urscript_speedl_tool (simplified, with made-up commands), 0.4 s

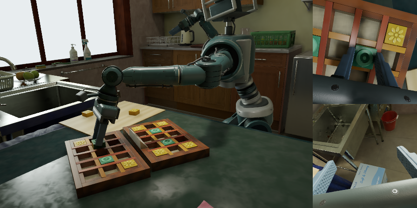R 102 40 1704, -85 51 10, 18 11 98, 110. L -201 333 717, -30 94 -13, -42 0 91, 36. Base. Camera 391, -1 30 95, 100 4 0

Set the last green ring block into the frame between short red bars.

right: speedl(in_tool([0.000, 0.000, 0.000, 0.00, 0.00, 0.00]), a=5)
right: rq_move(0)
left: speedl(in_tool([-0.007, 0.000, 0.021, 0.01, 0.00, 0.00]), a=5)
left: rq_move(254)
set_base([0.000, 0.000, 0.000])
